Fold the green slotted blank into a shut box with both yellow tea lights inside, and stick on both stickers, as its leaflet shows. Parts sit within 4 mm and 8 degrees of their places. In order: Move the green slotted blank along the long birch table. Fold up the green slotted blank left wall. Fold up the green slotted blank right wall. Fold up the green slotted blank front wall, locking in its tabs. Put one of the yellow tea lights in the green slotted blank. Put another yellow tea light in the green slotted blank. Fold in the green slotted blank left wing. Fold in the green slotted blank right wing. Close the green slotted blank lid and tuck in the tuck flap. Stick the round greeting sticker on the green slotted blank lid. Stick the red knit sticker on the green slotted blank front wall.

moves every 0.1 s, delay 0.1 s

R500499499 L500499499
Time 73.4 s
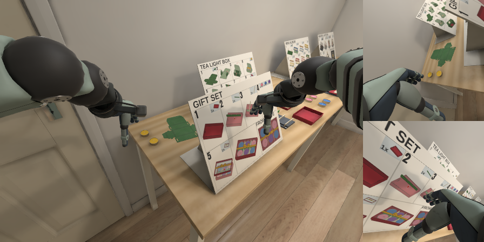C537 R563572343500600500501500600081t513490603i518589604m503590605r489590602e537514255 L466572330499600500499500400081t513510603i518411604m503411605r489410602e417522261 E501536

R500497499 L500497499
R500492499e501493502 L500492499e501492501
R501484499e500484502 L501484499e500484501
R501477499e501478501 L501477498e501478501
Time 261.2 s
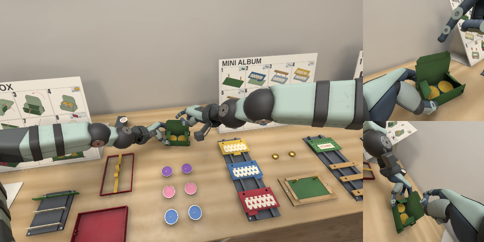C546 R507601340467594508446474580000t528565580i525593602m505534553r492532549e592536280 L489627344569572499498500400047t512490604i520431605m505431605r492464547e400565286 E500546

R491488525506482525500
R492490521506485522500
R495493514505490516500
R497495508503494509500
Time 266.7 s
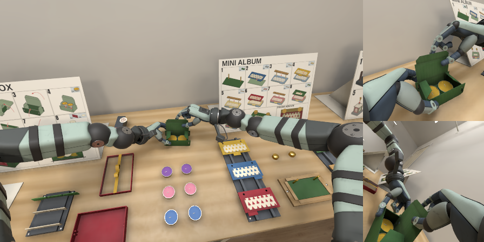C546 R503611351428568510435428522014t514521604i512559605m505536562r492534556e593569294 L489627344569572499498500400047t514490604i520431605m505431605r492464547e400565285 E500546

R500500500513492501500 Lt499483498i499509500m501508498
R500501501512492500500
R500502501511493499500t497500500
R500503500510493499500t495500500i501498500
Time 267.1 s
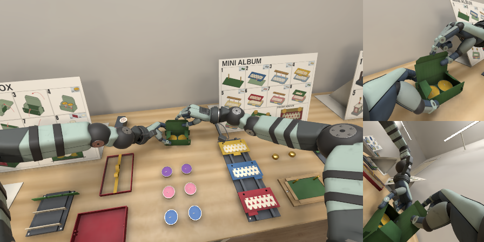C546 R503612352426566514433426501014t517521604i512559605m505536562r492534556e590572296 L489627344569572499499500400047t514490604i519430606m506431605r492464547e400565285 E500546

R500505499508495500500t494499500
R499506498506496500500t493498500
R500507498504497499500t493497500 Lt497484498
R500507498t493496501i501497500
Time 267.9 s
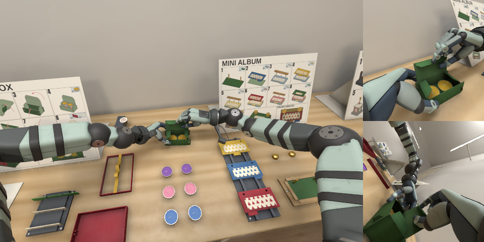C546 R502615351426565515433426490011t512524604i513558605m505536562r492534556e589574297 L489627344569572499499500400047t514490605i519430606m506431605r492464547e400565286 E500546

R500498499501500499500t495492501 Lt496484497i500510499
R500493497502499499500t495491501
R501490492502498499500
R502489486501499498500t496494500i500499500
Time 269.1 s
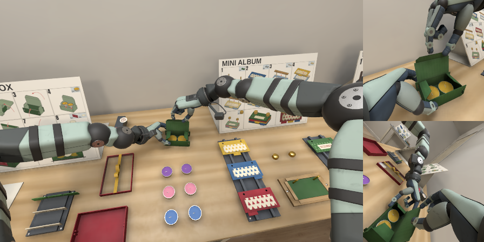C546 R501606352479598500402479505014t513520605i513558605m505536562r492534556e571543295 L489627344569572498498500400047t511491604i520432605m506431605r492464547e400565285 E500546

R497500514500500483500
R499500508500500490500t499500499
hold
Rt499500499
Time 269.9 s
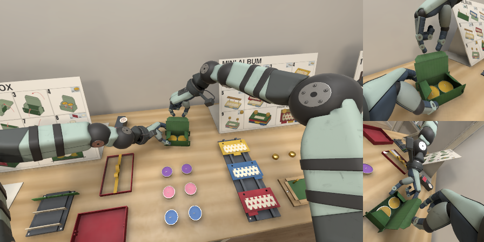C546 R500606357496600500400496505014t513521604i513558605m505536562r492534556e560542296 L489627344569572498498500400047t512491604i520432605m506431605r492464547e400565285 E500546

R501493499
R500492499
R500492499t500500501
hold
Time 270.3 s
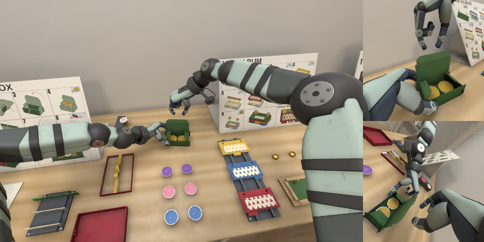C546 R500603357496600500400496505014t512521604i513558605m505536562r492534556e560541295 L489627344569572499498500400047t512491604i520432605m506431605r492464547e400565285 E500546

R501497498
Rt501500500 Lt502483498m499508498
hold
R501500499
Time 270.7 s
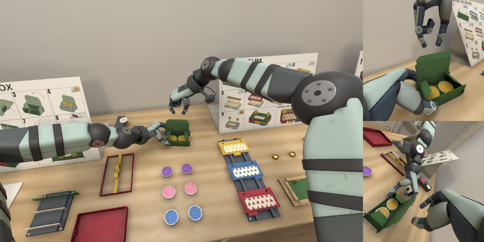C546 R500602357496600500400496504014t513521605i513558605m505536562r492534556e560541295 L489627344569572499498500400047t512491604i520432605m506431605r492464547e400565285 E500546

hold
R502499498498505504500
R503498496495513511500
R506497494493518517500
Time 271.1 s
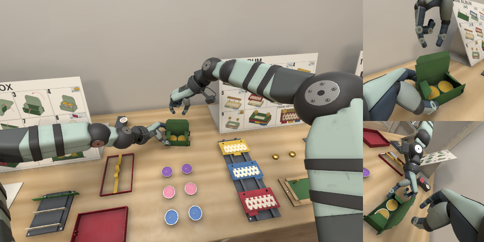C546 R501602356489599497401490513014t513520605i513558605m505536562r492534556e565541295 L489627344569572499498500400047t513491604i520432605m506431605r492464547e401565285 E500546

R507497493492520519500
R506497493492521520500e541513495
R505497493492521520500e540516494
R506497493492520519500e537518493
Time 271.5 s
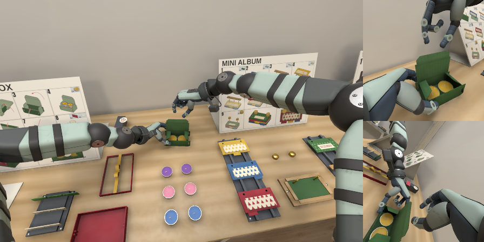C546 R502601354460592494416467543014t513520605i513558605m505536562r492534556e582545292 L489627344569572498498500400047t513491604i520432605m506431605r492464547e400565285 E500546

R506498493491520519500e532518493
R505502493492518517500
R503507494494515514500
R502510496497510509500
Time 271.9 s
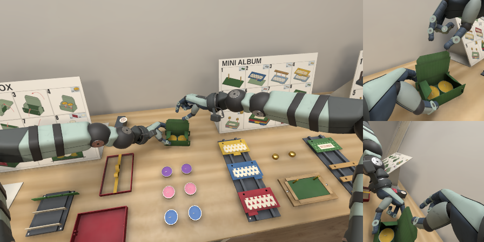C546 R503602352438579497440455567014t513520605i513558605m505536562r492534556e593551289 L489627344569572499498500400047t513491604i520432605m506431605r492464547e400564285 E500546

R500513498
R500513499
R500511499
R500508499
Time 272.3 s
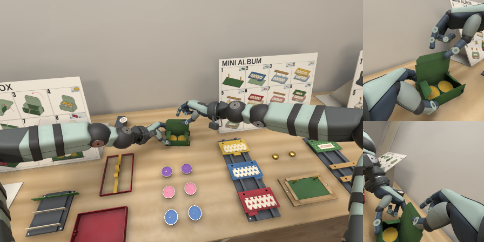C546 R503607351436576499445454569014t513520605i513558605m505536562r492534556e594555290 L489627344569572499498500400047t513491604i520432605m506431605r492464547e400564285 E500546

R500508499
R500506499
hold
hold
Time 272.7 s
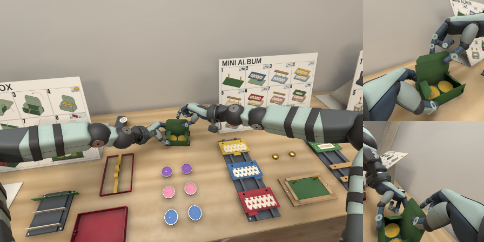C546 R503610351436577499444454569014t513520605i513558605m505536562r492534556e594556290 L489627344569572499498500400047t513491604i520432605m506431605r492464547e400564285 E500546

hold
R500501499501499501500
R499503499502498501500
R499504499503497501500
R499504498504497501500
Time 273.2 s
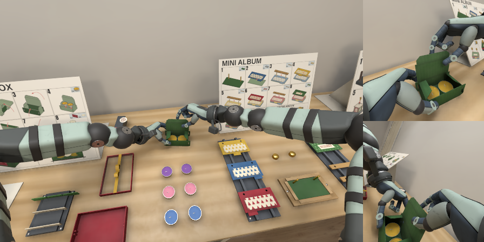C546 R502611351435576499443452567014t513520605i513558605m505536562r492534556e594558291 L489627344569572499498500400047t513491604i520432605m506431605r492464547e400564285 E500546

R499504499504497501500
R499504499505497502500
R499502498509494503500
R501501497514491503500
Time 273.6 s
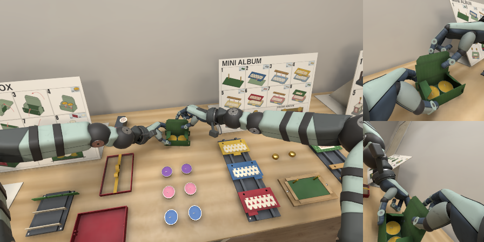C546 R502612351433574502441445559014t513520605i513558605m505536562r492534556e593561292 L489627344569572499498500400047t513491604i520432605m506431605r492464547e400564285 E500546

R501501497517490503500
R501501497517489504500
R500500498515490503500
R500499499513491502500
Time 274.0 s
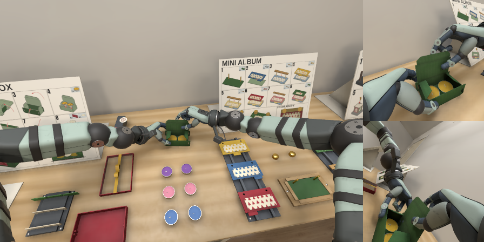C546 R502613351429570508436431535014t513520605i513558605m505536562r492534556e593566294 L489627344569572499498500400047t513491604i520432605m506431605r492464547e400564285 E500546

R500500499512492501500
R500501499511493501500
R500502499509494501500i500500501
R500503500508495500500t498500500
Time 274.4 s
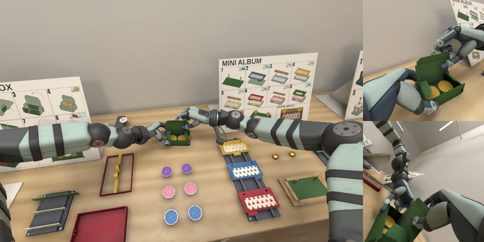C546 R502613351427567512435426516014t515521605i513559605m505536562r492534556e591570295 L489627344569572499498500400047t513491604i519431605m505431605r492464547e400564285 E500546

R500502500505497500500
Rt496500500i500499500
hold
Rt495499499i500498499
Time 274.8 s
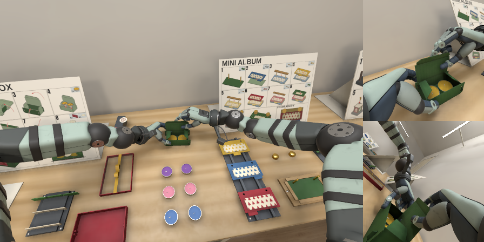C546 R502614351427567513434425511014t515522605i512560606m505536562r492534556e590570296 L489627344569572499498500400047t514490604i519431605m505431605r492464547e400565285 E500546

Ri500497499
Rt494498499
Rt494498500
Rt496499500 Lt498483498m500508499
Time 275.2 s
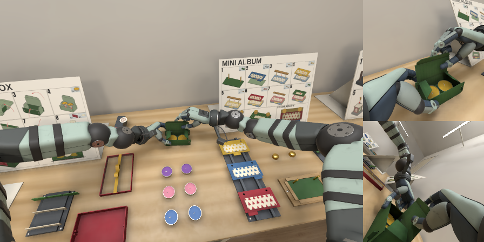C546 R502614351427567513434425511014t514521604i512559605m505536562r492534556e590571296 L489627344569572499498500400047t514490604i519431605m505431605r492464547e400564285 E500546

R500500499499499500500t498504500i501493499m500500499r500500499
R501498500t499509498i502488497m500500497r500500497
R501497501499498500500t499511498i502487497
R501496501500498500500t499509498i502490498m500500497
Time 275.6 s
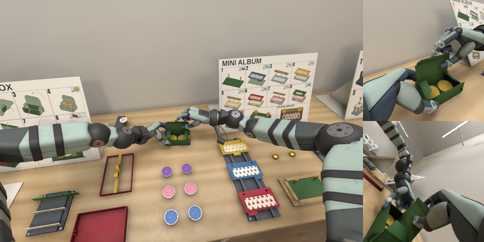C546 R502613351426567510434426511009t516524604i513555604m505536560r492534553e590571296 L489627344569572499498500400047t514490605i519431605m505431605r492464547e400564285 E500546

R500496500500498500500t498505499i501495499m500500497r500500498
R501496500500498500500t497501500i501497500r500500498
R501498500503497500500t496499500i500499500m500500498r500500498
R501500499506496500500t496498500i501500500r500501499
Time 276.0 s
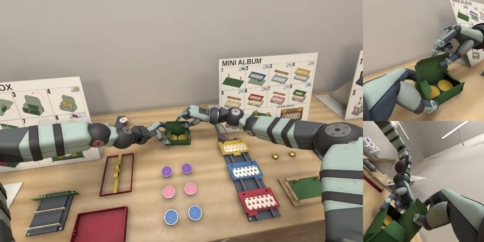C546 R502613351426567509434426508008t517525604i513554605m505536557r492534551e589571296 L489627344569572499498500400047t514490605i519431605m505431605r492464547e400564285 E500546

R501501499507495500500t496498500i500501500m500500501 Lt497484498i500509500
R501501499506496500500r500501501
R500501499504497500500t495498500m500500503r500500502
Rt495497501
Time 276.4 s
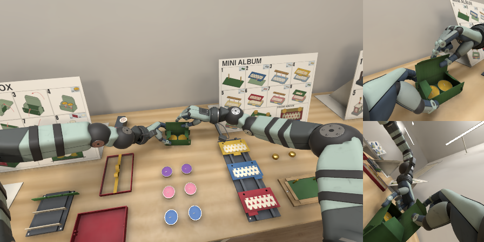C546 R502613351425566510434425499009t518525604i512556605m505536558r492535552e588573297 L489627344569572499499500400047t514490605i520430606m505431605r492464547e400564285 E500546

Rm500500502r500499502
Ri501500500m500500502
R501500500499501499500
R500500500490506498500r500500501
R499499500480512498500t495496500i500499500 Lt496484497
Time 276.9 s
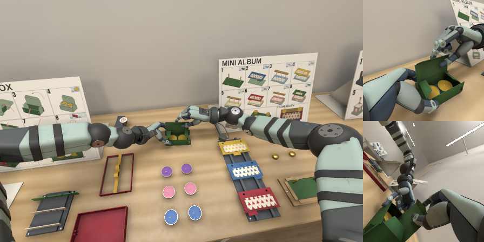C546 R502613352426567510433426501009t517525604i513558605m505536560r492534553e588572297 L489627344569572499499500400047t514490605i520430606m505431605r492464547e400564285 E500546

R499498500475516497500e511488493
R500498501475516496500m500500501
R500498500479513496500
R500498499485510497500i500501500
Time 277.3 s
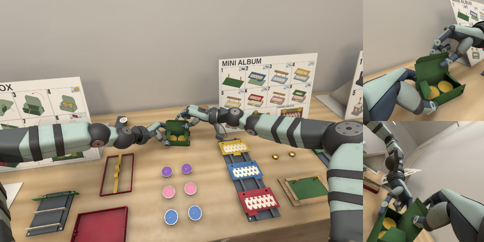C546 R502613352430572501435436540012t514522604i513557605m505536561r492534554e592566294 L489627344569572499498500400047t511490604i520431606m505431605r492464547e400565285 E500546

R499497499492506498500t499499500m500501501r500500501
R500496499497502499500 Lt500484498i500508499
R500496499r500500501
R500496499
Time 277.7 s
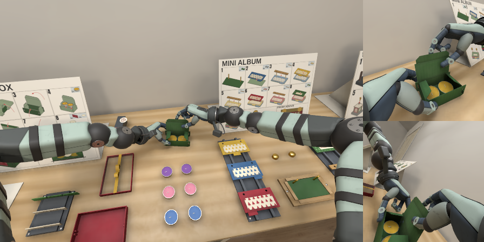C546 R502612352432573498437443552014t513521604i513558605m505537562r492534555e593563293 L489627344569572498498500400047t511490604i520431606m506431605r492464547e400565285 E500546

hold
Lt501483498
hold
hold
R500499497509499502500
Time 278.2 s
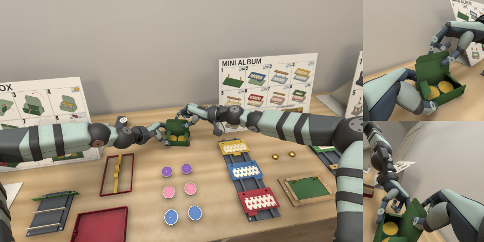C546 R502611352432573498437442552015t513521604i513558605m505537562r492534555e593563293 L489627344569572498498500400047t511490604i520431606m506431605r492464547e400565285 E500546

R501500494519497504500 Lt502483498i499508499
R502501494523493504500
R501501496522489502500
R500501498521486501500
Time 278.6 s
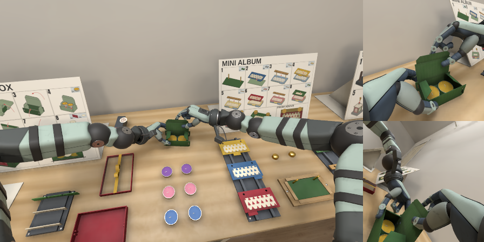C546 R502612351428568512436428526015t513521604i513558605m505537562r492534555e593567294 L489627344569572499498500400047t512490604i520431605m506431605r492464547e400565285 E500546

R500502499519487500500
R500502499515490499500
R500502499510493499500
R500502499505496500500t497499501i500499500
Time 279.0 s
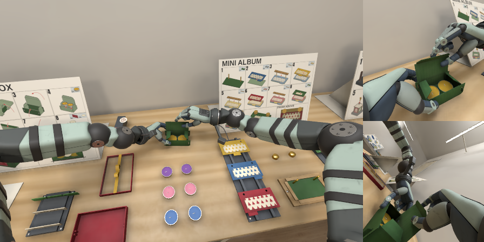C546 R502612351427566516433426500014t515522604i513559605m505537562r492534555e590570296 L489628344569572499498500400047t513490604i520431605m505431605r492464547e400565285 E500546

R500501499
Rt496498501i500498500
hold
R500500499501499500500t495497500
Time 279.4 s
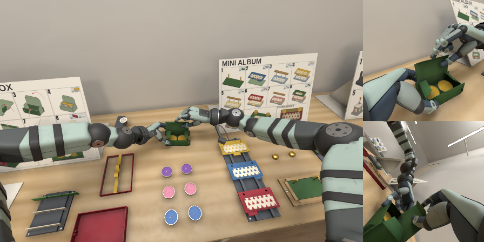C546 R502613351426566516433425498013t515522605i512559606m505537562r492534555e590571296 L489628344569572499498500400047t513490604i520431605m505431605r492464547e400565285 E500546

R500501500503495499500
R500503500506491499500t494497500
R500505499506492499500t494496500i500498500
R500506498505495500500i500497499
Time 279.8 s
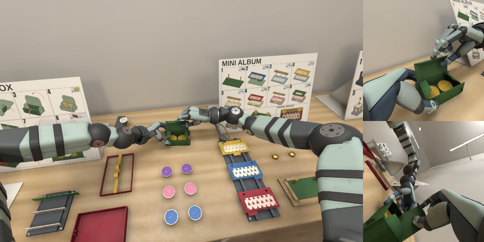C546 R502614351426566513433427487013t513522605i512559606m505537562r492534555e587573298 L489628344569572499498500400047t514490604i520431605m505431605r492464547e400565285 E500546

R500505498
R500504499i501497499
R500504499t496494500
R500504499
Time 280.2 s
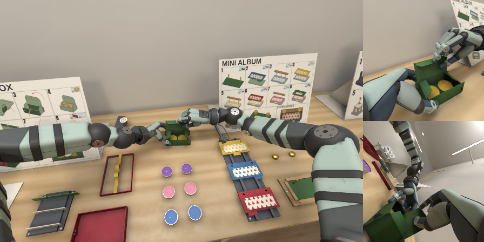C546 R502615350425565513434427484012t512522604i513557605m505537562r492534555e587575298 L489628344569572499498500400047t514490604i520430605m505431605r492464547e400565286 E500546

Ri500499500
Rt496494500 Lt498484498
hold
Rt497494500
R500500500499501500500
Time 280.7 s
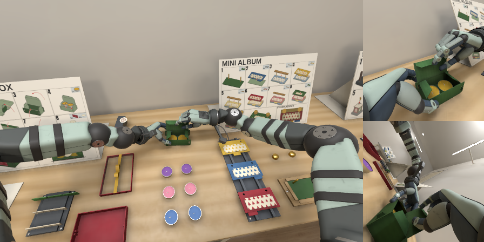C546 R502616350425565513434427484014t512521604i513557605m505537562r492534555e587575298 L489628344569572499498499400047t514490605i520430605m505431605r492464547e400565286 E500546

R501501500497502500500
R501502500496502500500
R501503500495503500500 Lt497484497i500510499
R501503501495503500500i500500501
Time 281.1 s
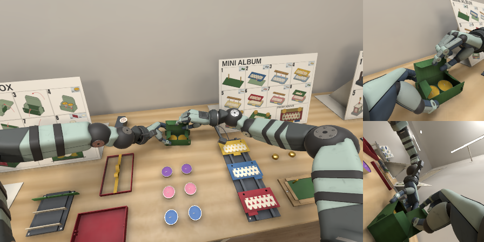C546 R502616350425566512433426490015t512520604i513558605m505537562r492534555e587575298 L489628344569572499498499400047t514490605i520430605m505431605r492464547e400565286 E500546

R501502500496502500500t498496501
R501501500
R501498500
R501495499t498497501
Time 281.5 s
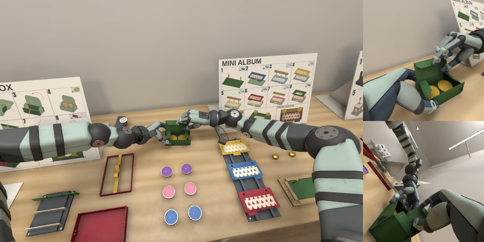C546 R503617350426566510433426494017t512518605i513558606m505537562r492534555e588575297 L489628344569572499499500400047t513490604i520431605m505431605r492464547e400565286 E500546

R501492498500501500500t498498500i500500499
R501490497499502500500t498500500
R501490491497502500500i499500499
R500489487497502499500t499502500
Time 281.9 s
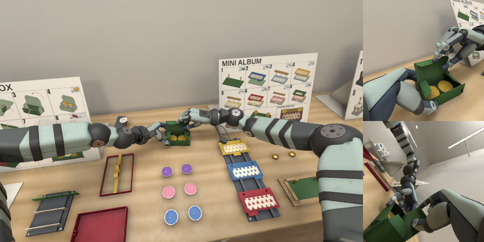C546 R503613349426566511433426497018t511517605i513558605m505537562r492534555e590571296 L489628344569572498498500400047t511490604i520431605m505431605r492464547e400565285 E500546

R498485487496500492500t500503500
R495480490496498483500t502503499
R492477497495497476500
R491478504494497472500
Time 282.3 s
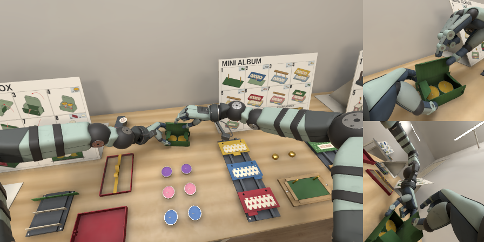C546 R502606345441581505419441500015t512520604i512558605m505537562r492534555e587555294 L489627344569572498498500400047t511490604i520431605m506431605r492464547e400565285 E500546

R492484513495498470500
R493492520498499470500 Lt502483498i499508499
R494498523499499472500
R495500521500500476500
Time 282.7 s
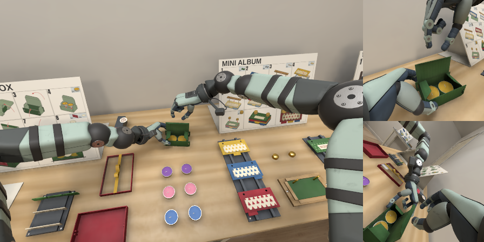C546 R500603353479598500402479500015t512520604i512558605m505537562r492534555e569543295 L489627344569572499498500400047t511490604i520431605m506431605r492464547e400565285 E500546

R497501514500500483500
R499500507501500490500
R501500503
hold
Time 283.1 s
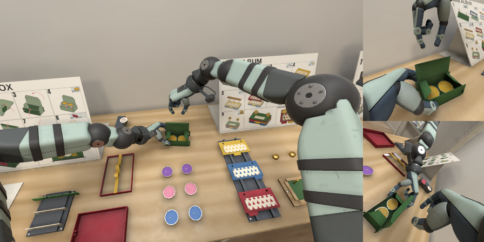C546 R500603357497600500400497500015t512520604i512558605m505537562r492534555e559542296 L489628344569572499498500400047t512490604i520431605m506431605r492464547e401565285 E500546

hold
hold
R502509496500503500500
R503518493500505500500
R503521491500505500500
